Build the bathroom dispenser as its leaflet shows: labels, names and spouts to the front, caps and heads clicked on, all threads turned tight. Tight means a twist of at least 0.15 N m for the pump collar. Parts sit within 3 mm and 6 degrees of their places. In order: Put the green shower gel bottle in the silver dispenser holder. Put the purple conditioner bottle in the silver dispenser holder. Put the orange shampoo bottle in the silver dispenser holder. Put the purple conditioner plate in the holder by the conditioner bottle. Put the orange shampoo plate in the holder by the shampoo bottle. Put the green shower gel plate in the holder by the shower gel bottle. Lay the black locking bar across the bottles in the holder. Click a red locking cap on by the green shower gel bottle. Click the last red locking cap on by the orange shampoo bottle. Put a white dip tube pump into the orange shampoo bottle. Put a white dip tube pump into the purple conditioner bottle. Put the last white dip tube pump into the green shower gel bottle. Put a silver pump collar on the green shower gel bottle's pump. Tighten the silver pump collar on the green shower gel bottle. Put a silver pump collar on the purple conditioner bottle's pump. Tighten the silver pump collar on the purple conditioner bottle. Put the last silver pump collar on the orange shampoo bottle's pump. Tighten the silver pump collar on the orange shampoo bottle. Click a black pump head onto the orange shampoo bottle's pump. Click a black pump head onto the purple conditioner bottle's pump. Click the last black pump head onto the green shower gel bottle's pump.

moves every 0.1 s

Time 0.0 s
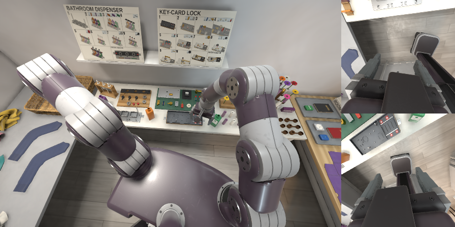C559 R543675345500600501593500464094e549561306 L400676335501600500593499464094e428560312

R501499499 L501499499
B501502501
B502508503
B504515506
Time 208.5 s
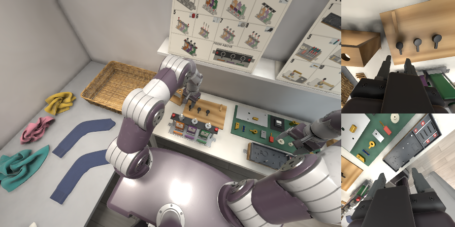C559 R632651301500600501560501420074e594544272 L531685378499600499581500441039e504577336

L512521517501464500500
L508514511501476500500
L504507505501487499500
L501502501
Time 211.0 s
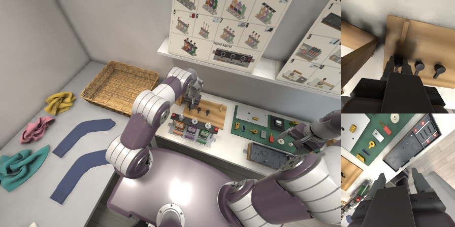C559 R632651301500600501560501420074e594544272 L535699382499600500594501467023e508593341

L498483498
L496473492
L493467484
L491461477
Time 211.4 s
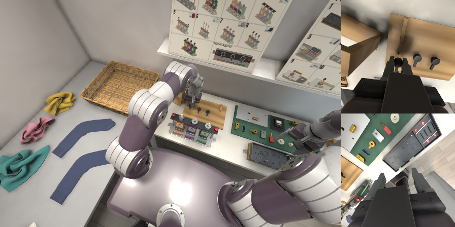C559 R632652301500600501560501420074e594544272 L533690379500600500594500467023e507583337

L489458474
L488457473
L488457472
L487458471
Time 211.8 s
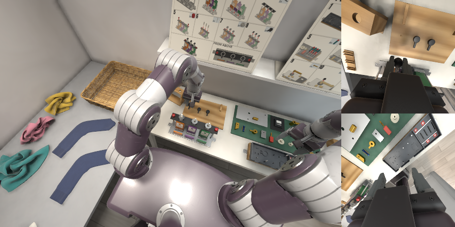C559 R632651301500600501560501420074e594544272 L529672368500600501594500467023e502565328

L486460470
L482464467
L479469465499501500500
L477477465
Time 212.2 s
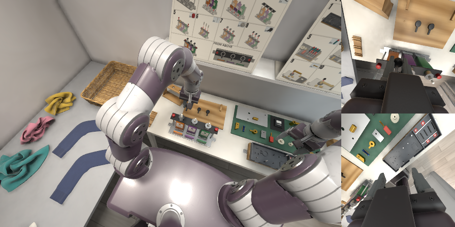C559 R632652301500600501560501420074e594544272 L523658355500600501594500466023e494551315

L478484468499502501500
L483490476
L488494484
L493498492
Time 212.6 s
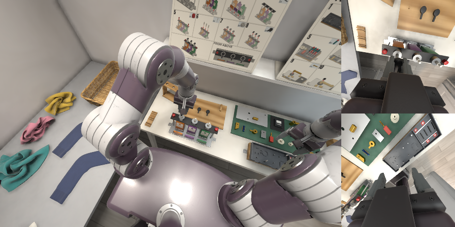C559 R632651301500600501560501420074e594544273 L516653345500600500594501465023e489545307

L497499497
hold
hold
hold
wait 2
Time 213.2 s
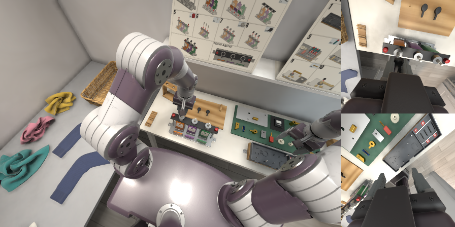C559 R632651301500600501560501420074e594544273 L516653344499600500594501465023e489544307

hold
hold
L499505498
L499510498500500499500
L499511498
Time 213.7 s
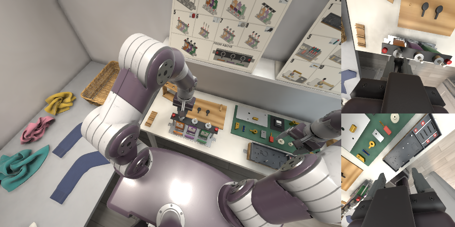C559 R632651301500600501560501420074e594544273 L516656344500600500594500465023e489545308

L499509499
hold
hold
hold
L498499498
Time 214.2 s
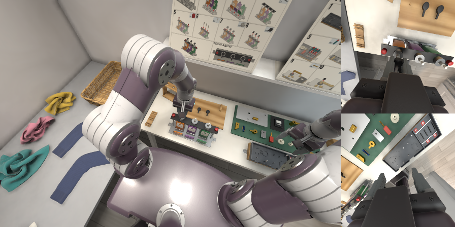C559 R632652301500600501560501420074e594544273 L516657344500600500594500465023e490546309

L498497497
L498500498
L499504499
hold
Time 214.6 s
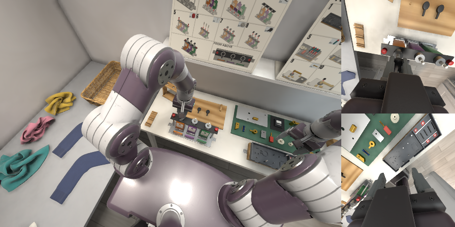C559 R632651301500600501560501420074e594544273 L516658344500600500594500465023e490546309

hold
L499503498
hold
L499502498
L499499499
L499497500
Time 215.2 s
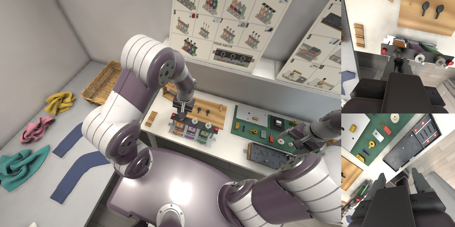C559 R632652301500600501560501420074e594544273 L516658343500600500594500465023e490546309

L499499501
L499504500
hold
hold
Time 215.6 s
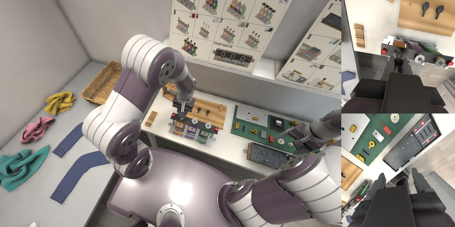C559 R632651301500600501560501420074e594544273 L516658344500600500594500465023e490546309

hold
L498499497
L498497495
L498499497
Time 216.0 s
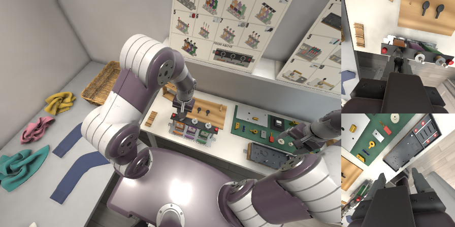C559 R632652301500600501560501420074e594544272 L515657343500600500594500465023e490546308

L499503498
L499504499
hold
L499503498
hold
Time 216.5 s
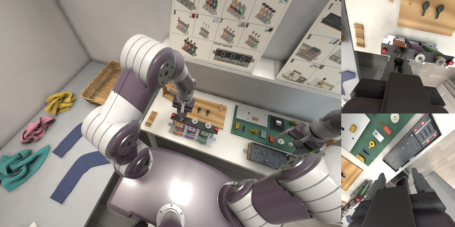C559 R632652301500600501560501420074e594544273 L516658343500600501594500465023e490546308

hold
L498499500
L498497501
L498499501
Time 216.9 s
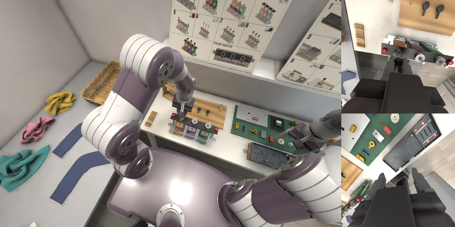C559 R632651301500600501560501420074e594544273 L515657344500600500594500465023e489546308

L498504499
hold
hold
hold
L500499499
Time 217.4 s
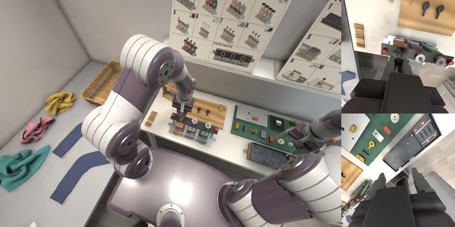C559 R632652301500600501560501420074e594544273 L515658344500600500594500465023e490546309

L502497498
L502499498
L500504499
hold
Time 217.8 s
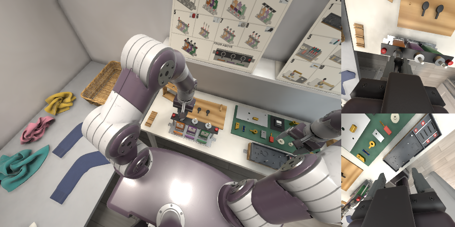C559 R632651301500600501560501420074e594544273 L516657343500600500594500465023e490546308

L499503498
hold
hold
L499497498
L498491498
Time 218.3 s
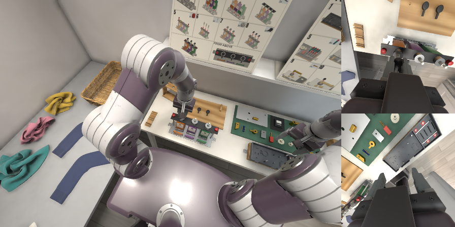C559 R632652301500600501560501420074e594544273 L516657343500600500594500465023e490546308

L498487500
L497487502
L498492503
hold
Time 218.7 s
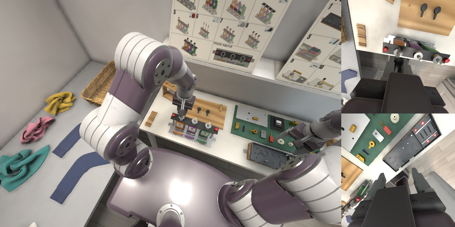C559 R632651301500600501560501420074e594544273 L515653344500600500594500465023e488544307

hold
hold
hold
hold
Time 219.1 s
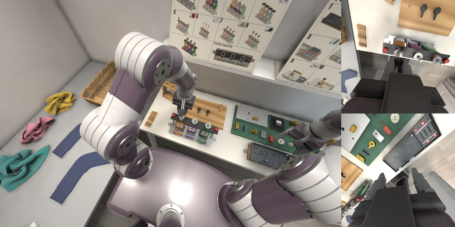C559 R632651301500600501560501420074e594544273 L515653344500600500594500465023e488544307

hold
hold
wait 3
L499506499501500500500
L499511498
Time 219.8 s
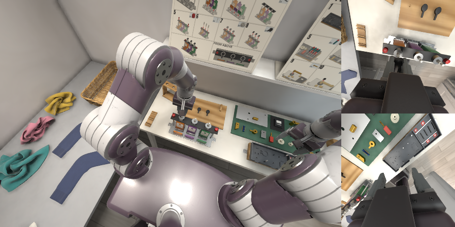C559 R632651301500600501560501420074e594544273 L515655344500600500594500465023e489544307

L499512498
L499509499
L499505499
hold
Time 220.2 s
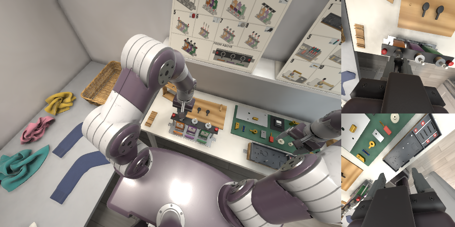C559 R632651301500600501560501420074e594544273 L516658344500600501594500465023e490546309

hold
L499502500
hold
L499499500
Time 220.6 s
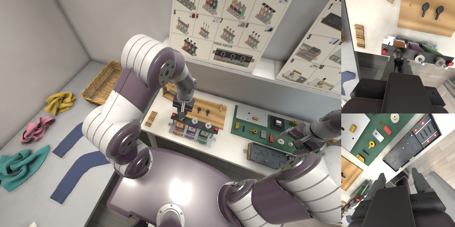C559 R632651301500600501560501420074e594544273 L516658344500600501594500465023e490546309

L499498500
L499501500
L499504499501500500500
L499504499
